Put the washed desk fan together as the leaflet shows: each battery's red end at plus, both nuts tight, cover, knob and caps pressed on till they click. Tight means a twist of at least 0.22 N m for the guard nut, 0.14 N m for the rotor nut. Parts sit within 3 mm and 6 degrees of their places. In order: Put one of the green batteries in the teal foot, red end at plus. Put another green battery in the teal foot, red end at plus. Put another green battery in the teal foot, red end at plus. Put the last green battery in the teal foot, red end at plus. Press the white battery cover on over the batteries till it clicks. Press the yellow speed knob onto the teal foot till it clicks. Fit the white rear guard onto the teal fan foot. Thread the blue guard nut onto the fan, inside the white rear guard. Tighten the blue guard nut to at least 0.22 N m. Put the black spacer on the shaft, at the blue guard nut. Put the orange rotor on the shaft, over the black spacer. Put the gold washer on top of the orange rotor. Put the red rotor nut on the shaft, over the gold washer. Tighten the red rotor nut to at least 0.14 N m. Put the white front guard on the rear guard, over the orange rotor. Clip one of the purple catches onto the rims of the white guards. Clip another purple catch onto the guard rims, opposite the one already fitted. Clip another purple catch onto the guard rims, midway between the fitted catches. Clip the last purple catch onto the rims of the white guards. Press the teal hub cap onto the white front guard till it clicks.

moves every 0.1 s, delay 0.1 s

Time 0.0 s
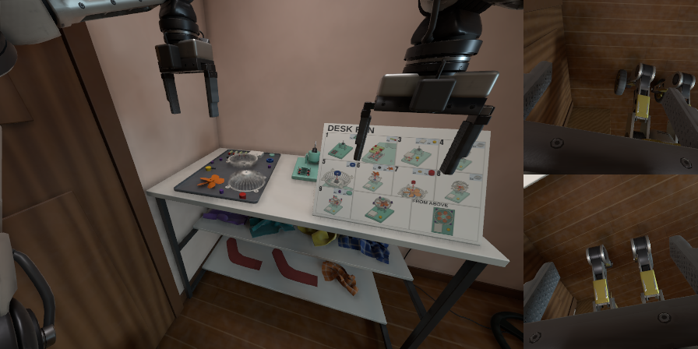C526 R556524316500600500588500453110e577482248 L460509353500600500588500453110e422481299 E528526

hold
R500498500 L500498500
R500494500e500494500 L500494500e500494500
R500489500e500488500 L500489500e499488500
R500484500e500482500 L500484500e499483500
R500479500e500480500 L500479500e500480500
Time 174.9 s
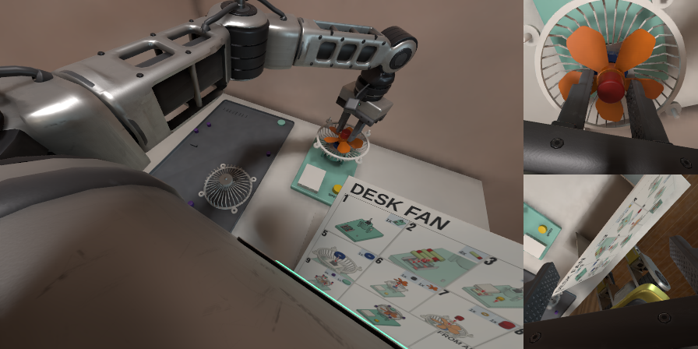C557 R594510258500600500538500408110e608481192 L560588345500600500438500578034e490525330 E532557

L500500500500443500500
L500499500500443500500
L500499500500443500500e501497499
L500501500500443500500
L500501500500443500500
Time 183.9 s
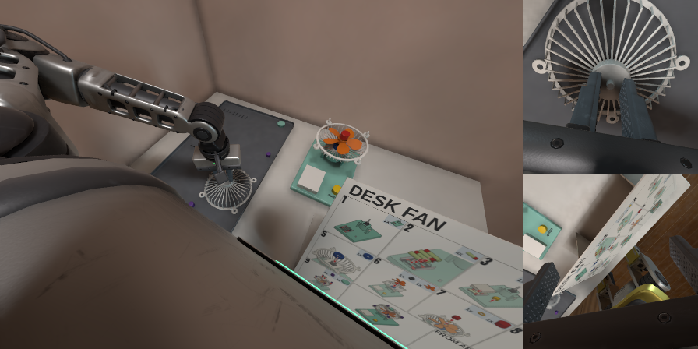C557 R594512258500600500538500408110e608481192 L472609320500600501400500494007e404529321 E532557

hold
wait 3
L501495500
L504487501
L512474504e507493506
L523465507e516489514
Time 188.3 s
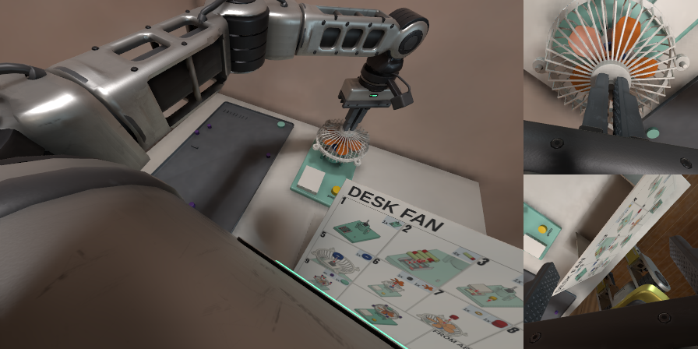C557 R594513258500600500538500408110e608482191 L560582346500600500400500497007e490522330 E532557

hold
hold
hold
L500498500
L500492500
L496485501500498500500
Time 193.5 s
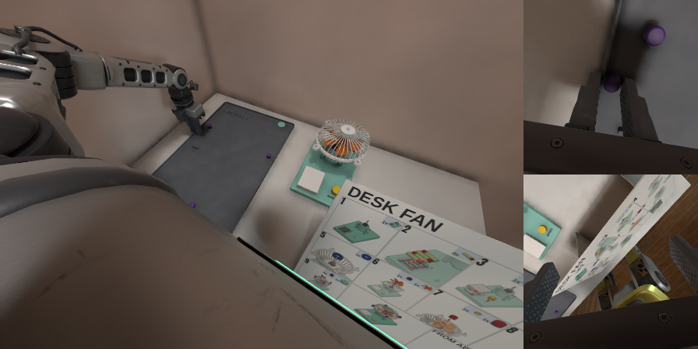C557 R594513258500600500538500408110e608482191 L434620383500600500590500456015e409531324 E532557

hold
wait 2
L500495500
L502489499500501500500
L510481496500503500500
L520477492499504500500
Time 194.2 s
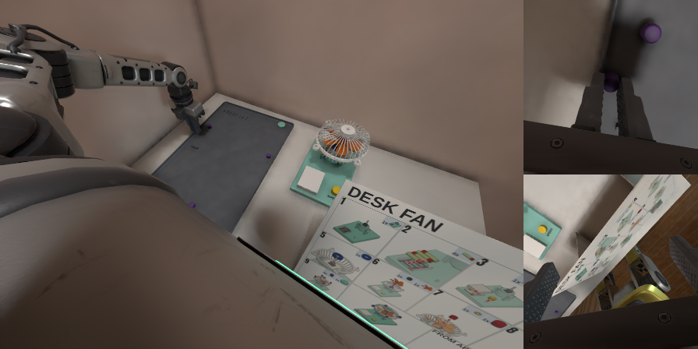C557 R594513258500600500538500408110e608482191 L434618382500600500589500455015e408530324 E532557

L534477486499507500500
L546480481500510500500
L552482479500512500500
L554483478500512500500e512494510
L554483478499512500500
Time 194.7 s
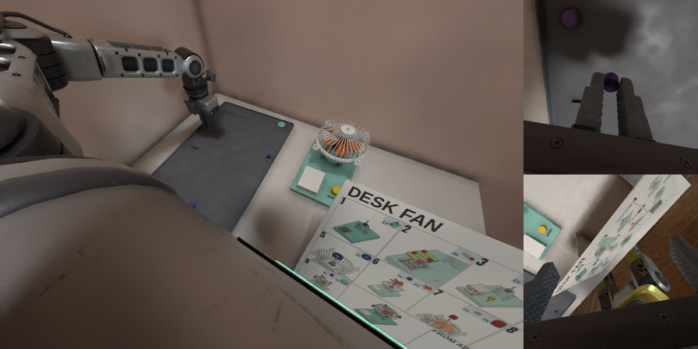C557 R594513258500600500538500408110e608482191 L456606373500600500580500440015e409526325 E532557

L554482478499512500500
L554483478500512499500
L554484478500512499500
L555483478500512500500
L555483478500512500500e537494516
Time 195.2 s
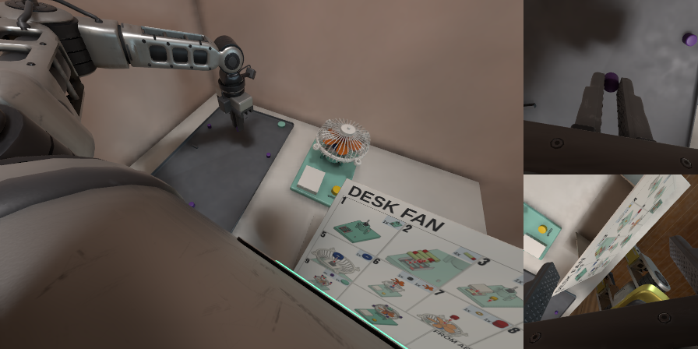C557 R594513258500600500538500408110e608481191 L482597363500600500567500425015e419525332 E532557

L554483478500512500500e540491515
L553483478499512500500
L554483478499512500500
L554483479500512499500
L554483478500512499500
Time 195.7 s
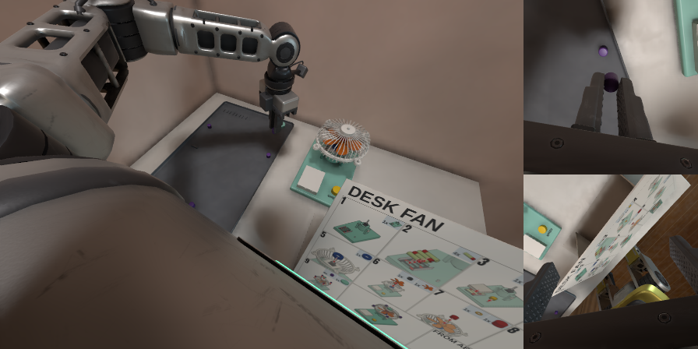C557 R594513258500600500538500408110e608482191 L512588351499600500548500412015e442522339 E532557

L552484478500512500500e550492500
L546488482500510500500e544492497
L535494486500508499500
L521500491500505499500
L510504496
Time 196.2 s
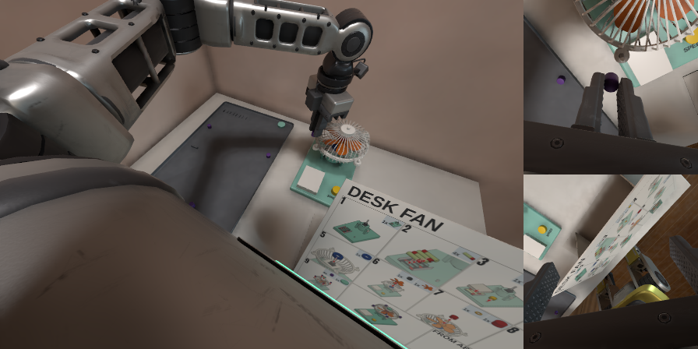C557 R594513258500600500538500408110e608482191 L538581340500600500529500404015e467519338 E532557

L503506499
hold
L500502500
hold
hold
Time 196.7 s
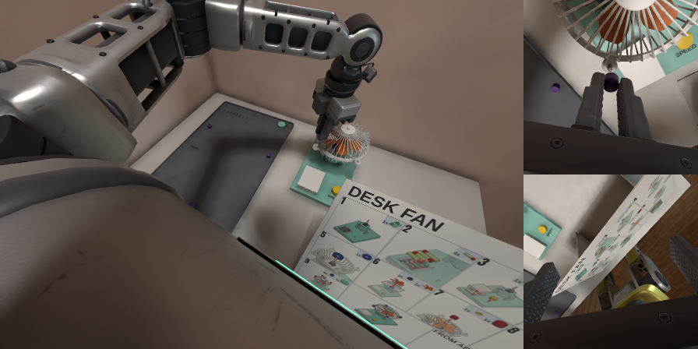C557 R594513258500600500538500408110e608482191 L540582339500600500528500404015e468520338 E532557

hold
L499504501
L499508501
L499513500
L500515500
L500512500
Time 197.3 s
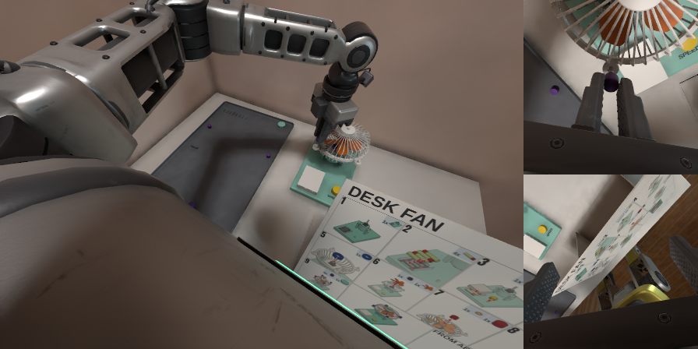C557 R594513258500600500538500408110e608482191 L540587339500600500528499404015e468523338 E532557

L500507500
hold
hold
hold
L500505500
L500509500
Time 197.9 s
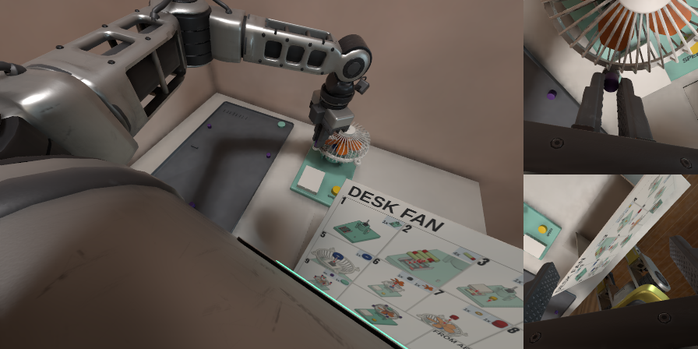C557 R594513258500600500538500408110e608482191 L540589339500600500528500404015e468524338 E532557

L500510500
L500511500
hold
hold
L500507500
L500503500
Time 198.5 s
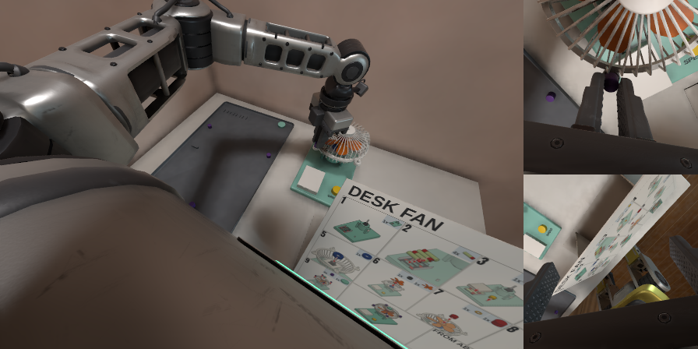C557 R594513258500600500538500408110e608482192 L540591340501600500528500404015e469525338 E532557

L500501500
L500499500
L500498500
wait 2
L500500500
hold
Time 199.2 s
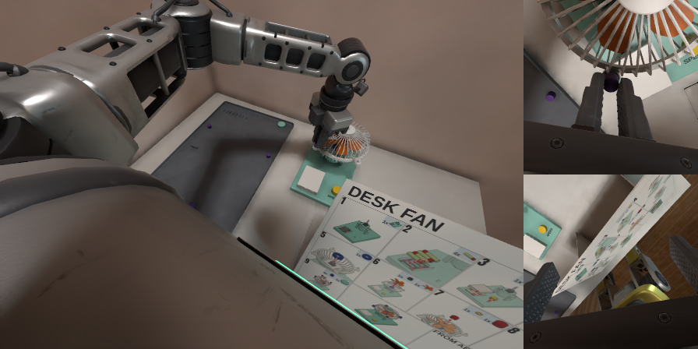C557 R594513258500600500538500408110e608482191 L540591339500600500528500404015e468524338 E532557

hold
hold
L500500500500500500510
hold
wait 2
L499498500
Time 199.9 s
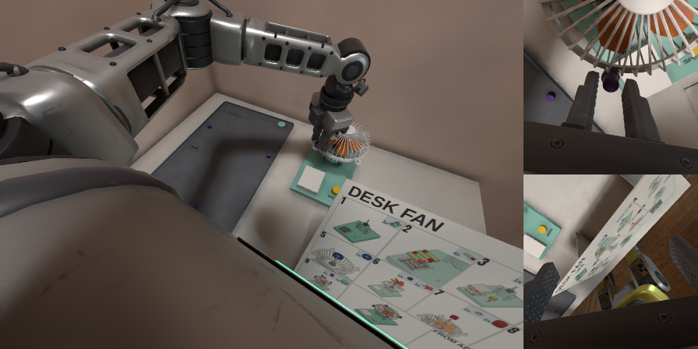C557 R594513258500600500538500408110e608482191 L540591339500600500528500404025e468524338 E532557

L499492500
L495487498501502500500
L485487495501505499500
L471492491501509497500
L457503486500513495500
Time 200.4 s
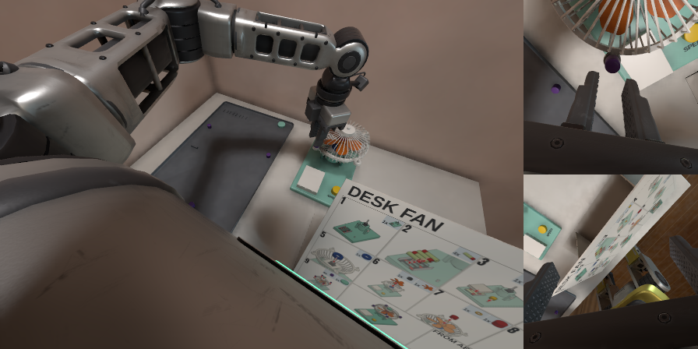C557 R594513258500600500538500408110e608482191 L533586337503600501521500402025e460522339 E532557

L448512482500516494500
L443517480500517494500
L443517479500518494500e433506486
L443518479499518494500e433504479
L443518479499518494500e432504471
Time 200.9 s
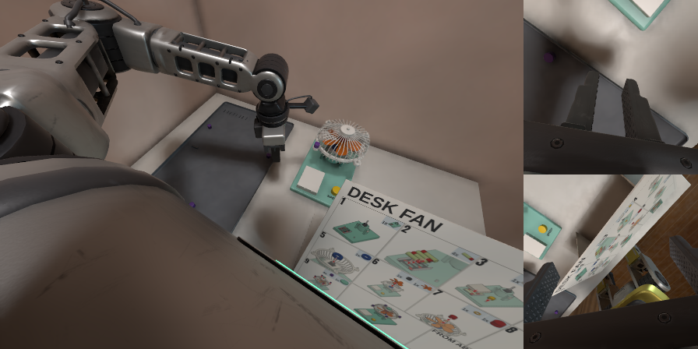C557 R594514258500600500538500408110e608482191 L506594328514599499493500400025e432526336 E532557

L442517479498518494500e433504462
L442516479498517494500e437499454
L442517478498517494500
L442517478497518494500
L442517478497518494500
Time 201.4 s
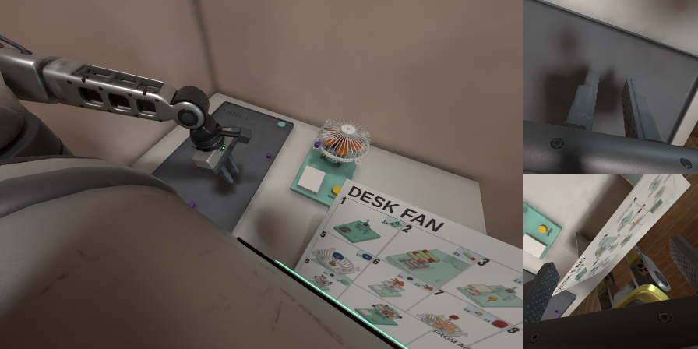C557 R594513258500600500538500408110e608482191 L475602316524597490461500408025e397525314 E532557

L443517479497518495500
L447516480497517495500e479488453
L455515483497514496500e487492464
L470512489498510497500
L483508494499506499500
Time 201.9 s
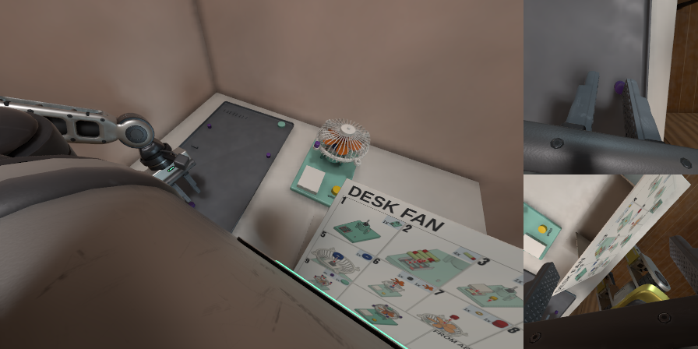C557 R594513258500600500538500408110e608482191 L448610306529593477436501423025e382519287 E532557

hold
L498501500
hold
L500500500
L501501499
L502506497499500500500
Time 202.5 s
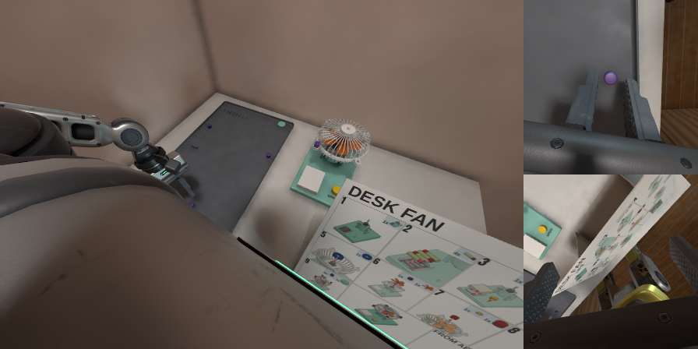C557 R594513258500600500538500408110e608481191 L445612305528593476434501425025e382518285 E532557

L503512496
L502516497
L501516498
L500513499
L500509500
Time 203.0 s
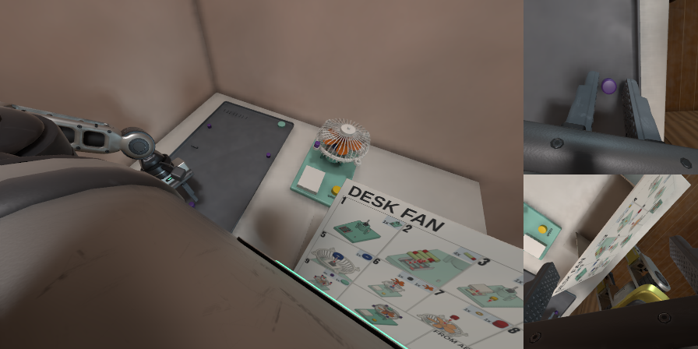C557 R594513258500600500538500408110e608481191 L446618303528593475434500425025e383520291 E532557

hold
hold
L500500501500500500475
hold
L500500500
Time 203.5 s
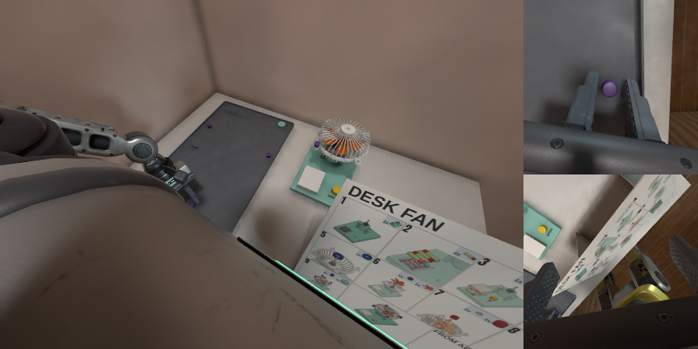C557 R594513258500600500538500408110e608481191 L446620303528593475434500425016e384520293 E532557

hold
hold
hold
L502494501
L505486502500499500500
L515476505500497500500
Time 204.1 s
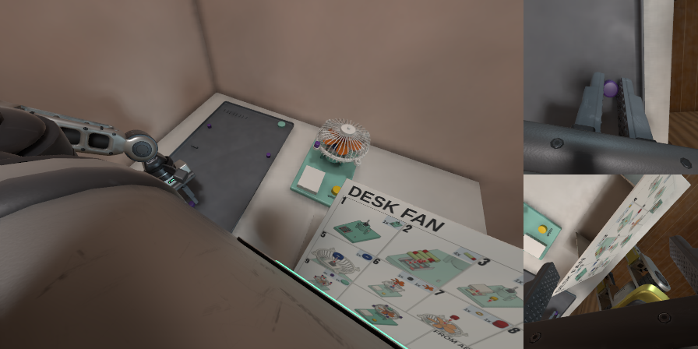C557 R594513258500600500538500408110e608481191 L447619304528593475434500425015e384520292 E532557

L527469509500494500500
L538465513500492500500
L545463516500491500500
L549462517500490500500
L550462517499489500500
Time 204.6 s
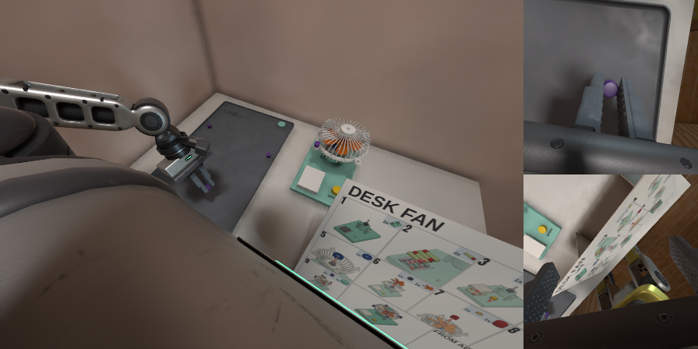C557 R594513258500600500538500408110e608481191 L465601310531593479444500417015e385521295 E532557

L549463517499489500500
L549463517500490499500
L549463517500490499500e532497540
Re500498500 L550465517500489499500e538492539
L552472518500488500500e544491538
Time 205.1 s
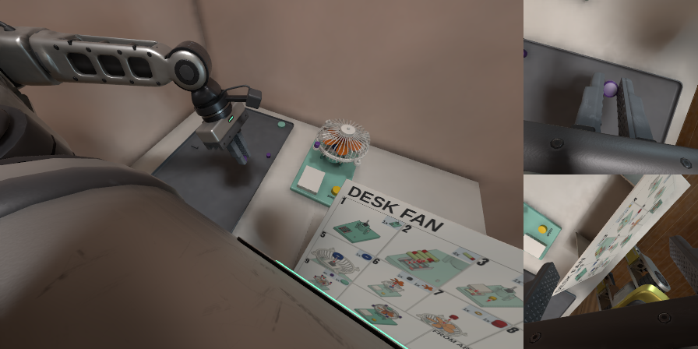C557 R594513258500600500538500408110e608482191 L491581319534593485461499408015e399524316 E532557

L554480519500488500500e547490535
L557488520500488499500e552493531
L559495521500488499500e554494526
L560500522500487499500e556496521
L560500523501487500500
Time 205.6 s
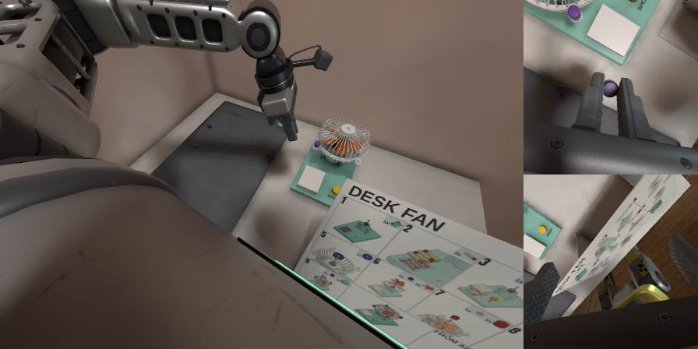C557 R594512258500600500538500408110e608481191 L525572331537593493485499401015e433518337 E532557

L560500522501487500500
L560501522501487499500
L560501522501487499500
L560502522500487499500
L559506522500487499500e559504490
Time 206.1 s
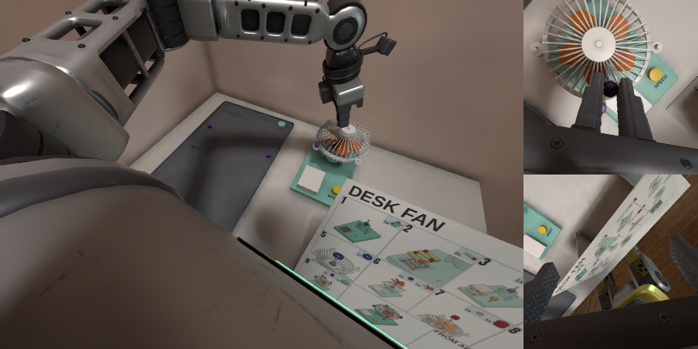C557 R594512258500600500538500408110e608481191 L558572343537593502509499400015e465518339 E532557

L556510522501487499500e559505484
L548516519501489499500e553510482
L539520516501491500500e544513480
L524517511501494500500
L510516506
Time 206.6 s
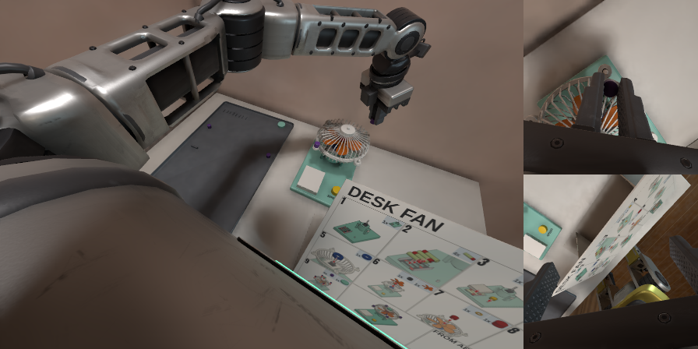C557 R594513258500600500538500408110e608481191 L581580351536593509527499404015e492523329 E532557

L503510504
L500506502
hold
hold
hold
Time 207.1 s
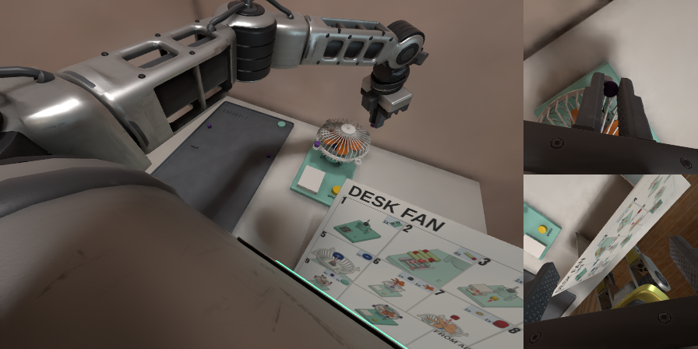C557 R594512258500600500538500408110e608481191 L582583352536593510528500404015e493524328 E532557

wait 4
L499505501
L499509501
L499513501500499499500
L500514500
L500512500
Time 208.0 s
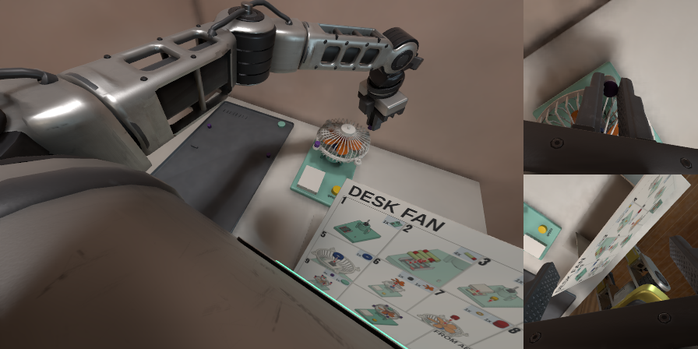C557 R594512258500600500538500408110e608481191 L582586352536593510528499404015e492526328 E532557

L500508500
hold
hold
L500504500500500501500
hold
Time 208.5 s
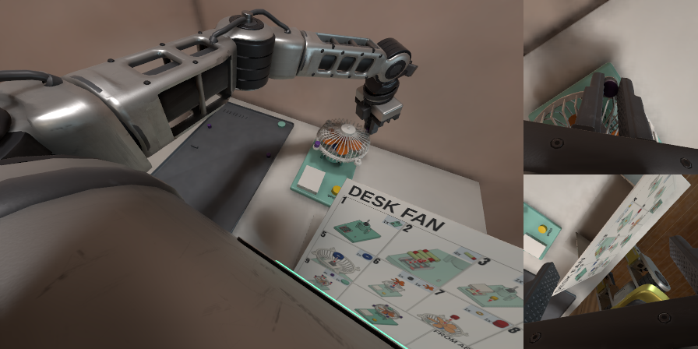C557 R594512258500600500538500408110e608481191 L582589352537592510528499404015e493528328 E532557

hold
L500502500
L500500500
hold
hold
L501502499
L501503499
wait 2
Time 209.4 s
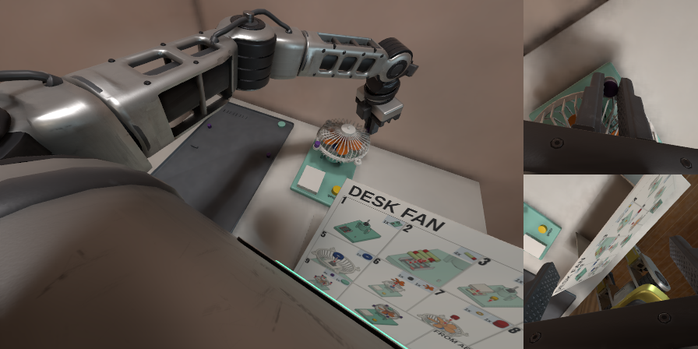C557 R594512258500600500538500408110e608481191 L582589352537592511529500404015e493528328 E532557

L500504499
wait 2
L500504500
hold
L501504500
L501504499
hold
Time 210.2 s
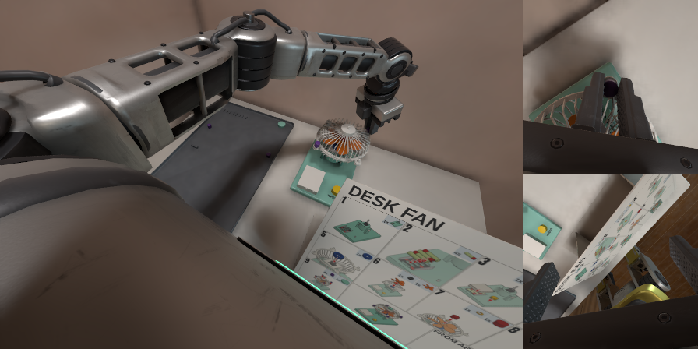C557 R594512258500600500538500408110e608481191 L582589352537592511529500404015e493528328 E532557

L501504498
L500504498
hold
hold
L500501499
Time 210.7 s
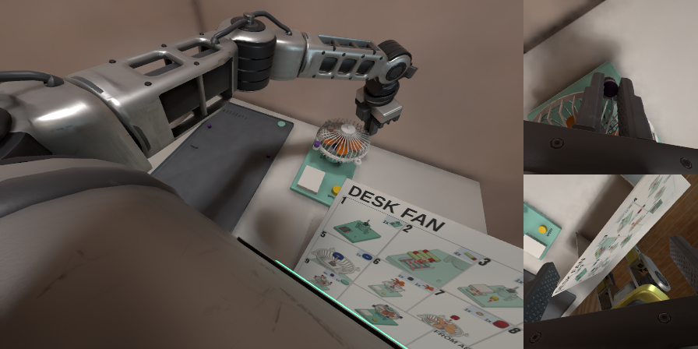C557 R594512258500600500538500408110e608481191 L582590352536593510529500404015e493528328 E532557

L500502500
L500503500
L500503500
L500503500
L500504500
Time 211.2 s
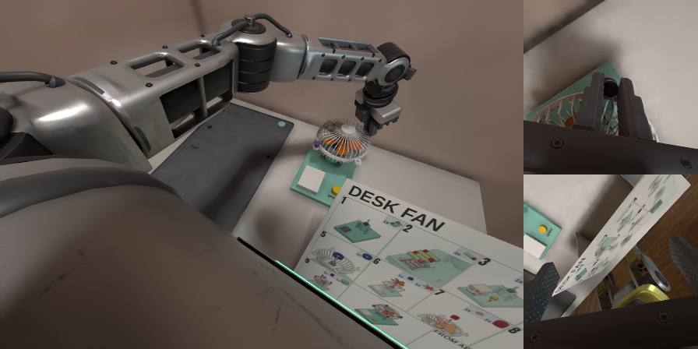C557 R594512258500600500538500408110e608481191 L582591352536593511528500404015e493529328 E532557

L500505500
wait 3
L499505500
hold
L500501500500500500500
hold
hold
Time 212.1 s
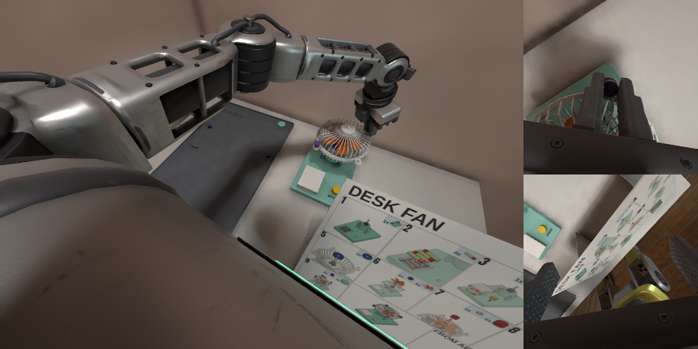C557 R594512258500600500538500408110e608481191 L582591352537592511528500404015e493529328 E532557

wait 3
L500504500
L500507500500500501500
L500510500
L500513500
hold
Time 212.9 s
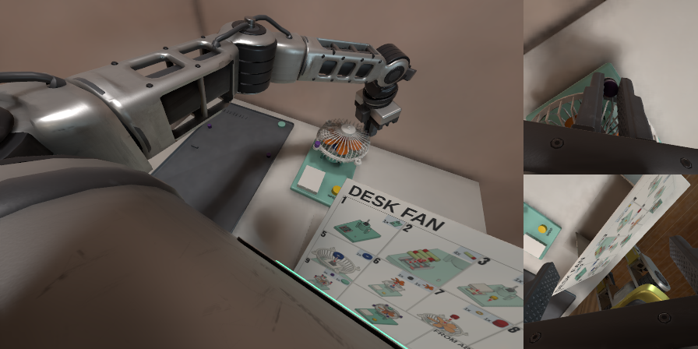C557 R594512258500600500538500408110e608481192 L582591352537592511529500404015e493530328 E532557

hold
L500508500
L500504500
L500501500
L500499500
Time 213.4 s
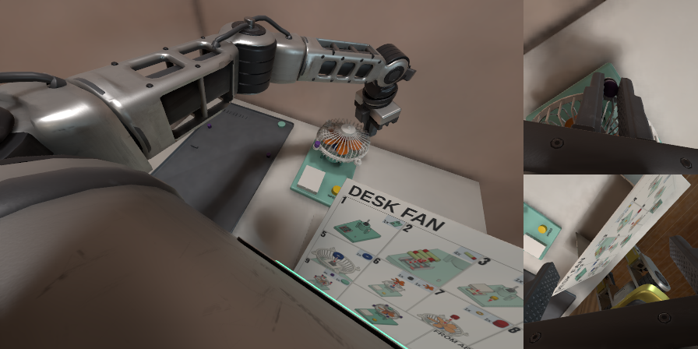C557 R594512258500600500538500408110e608481191 L582591352537592511528500404015e493530328 E532557

L500498500
hold
hold
L500498500500500500510
hold
hold
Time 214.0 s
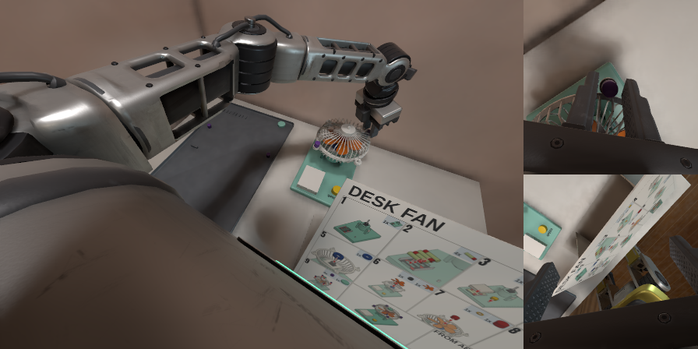C557 R594512258500600500538500408110e608481191 L582591352536593511528500404025e493529328 E532557

hold
L500497500
L500491500
L498483501
L493475502
L483475505499499502500
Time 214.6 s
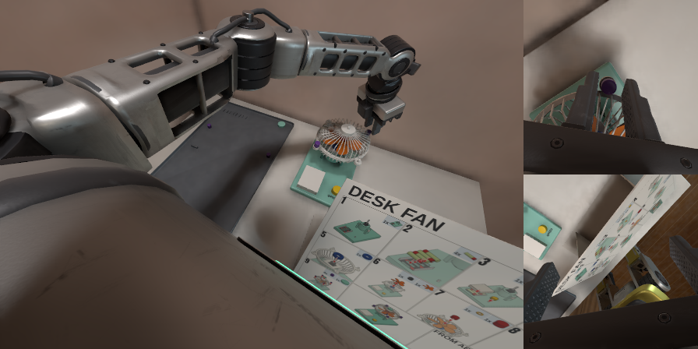C557 R594512258500600500538500408110e608481191 L582587352536593511528500404025e492527328 E532557

L468482509499498503500e472485515
Re500498500 L454490514499497504500e461487518
L444496517498497504500e454491518
L439501518498496505500e451496515
L438501519498496505500e451496511
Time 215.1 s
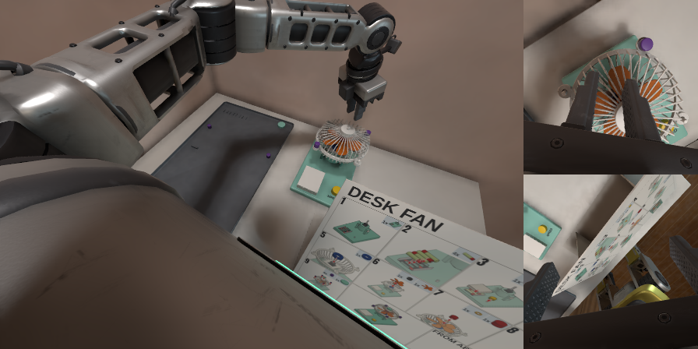C557 R594513258500600500538500408110e608481191 L559578358530595510533500406025e470520338 E532557

L438501518498496505500e452496507
L438501518498496505500e452496503
L438501518498496505500
L438501518497496505500
L439501518497497505500
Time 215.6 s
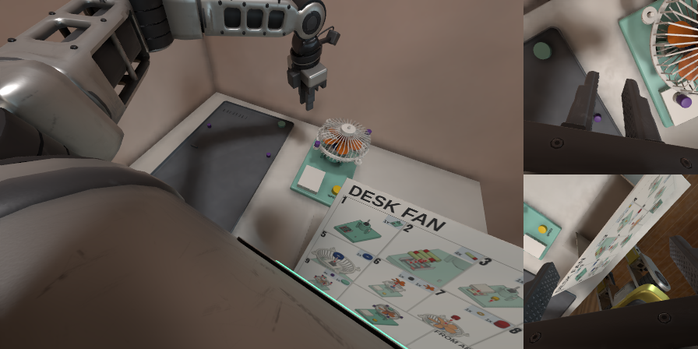C557 R594512258500600500538500408110e608481191 L529578367522597510539500408025e449518339 E532557

L439502518498497505500
L440507517498496505500e464501491
L442514517498496505500e470501491
L444521517498496505500
L446528516498497504500
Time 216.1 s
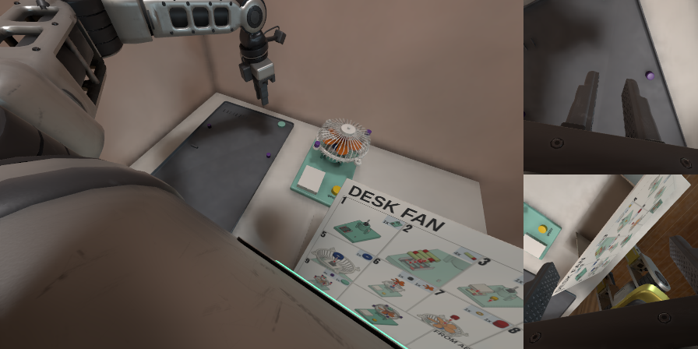C557 R594512258500600500538500408110e608481191 L497581377513599507545500411025e428520335 E532557

L446531515498497504500
L446532516498496504500
L447532516498496504500
L447531515498497504500e493507497
L450530514498497504500
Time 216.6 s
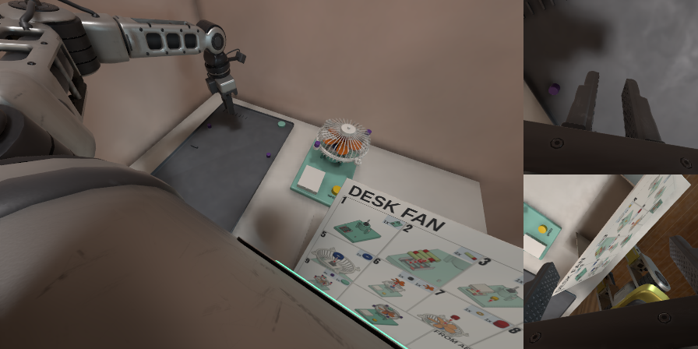C557 R594512258500600500538500408110e608481191 L467598385506600503551500414025e418525331 E532557

L453529514498497504500
L463525511499498503500
L476517507499498502500
L488509503
L496503501
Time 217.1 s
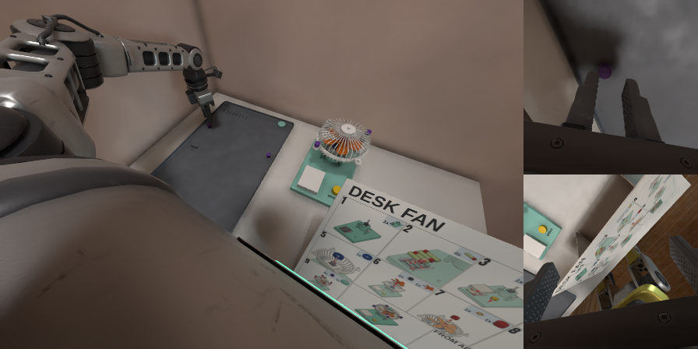C557 R594512258500600500538500408110e608481191 L445612391500600500555500417025e418530330 E532557

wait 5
L501500500
hold
hold
hold
L500505500
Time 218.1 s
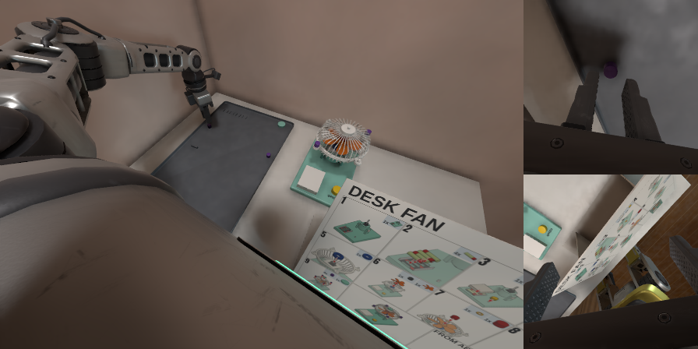C557 R594512258500600500538500408110e608481191 L444612392500600500556500417025e418530330 E532557

L500511500
L500516500
L500517501
L500514500
L500510500
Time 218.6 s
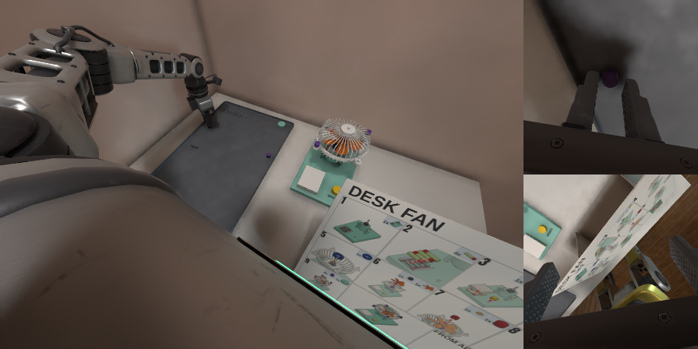C557 R594512258500600500538500408110e608481191 L445618392500600499556500417025e420533331 E532557

L499505500
L499502500
hold
L500500500501500500475
hold
